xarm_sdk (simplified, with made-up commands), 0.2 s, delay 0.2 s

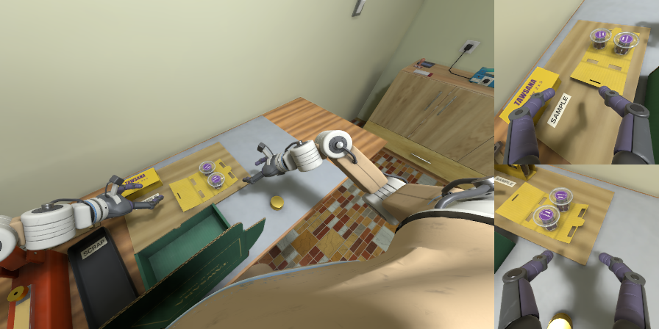R 438 -207 98, 56 38 -73, 57 -82 1, 73, tips 0 -46 146, 0 44 147. L 484 148 115, 55 -51 -66, -75 -65 -13, 70, tips 0 43 147, 0 -43 147. Base. Camera 90 -31 595, 59 -26 -76, -40 -91 0
right.set_servo_cartesian([437.9, -207.5, 98.0, 179.5, -42.9, 35.2])
right.set_gripper_position(493)
right.move_thumb(0.0, -45.9, 146.4)
right.move_index(0.0, 43.9, 146.7)
left.set_servo_cartesian([483.6, 148.2, 114.8, -169.2, -47.8, -57.4])
left.set_gripper_position(469)
left.move_thumb(0.0, 43.4, 146.5)
left.move_index(0.0, -42.8, 146.8)
base.move(0.0, 0.0, 0.0)

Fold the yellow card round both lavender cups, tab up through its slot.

right.set_servo_cartesian([465.2, -145.3, 70.9, 179.9, -42.0, 40.8])
right.set_gripper_position(492)
right.move_thumb(0.0, -44.9, 146.4)
right.move_index(0.0, 44.6, 146.7)
left.set_servo_cartesian([495.9, 130.1, 64.2, -171.0, -44.5, -59.9])
left.set_gripper_position(470)
left.move_index(0.0, -43.1, 146.8)
base.move(0.1, 0.0, 0.0)
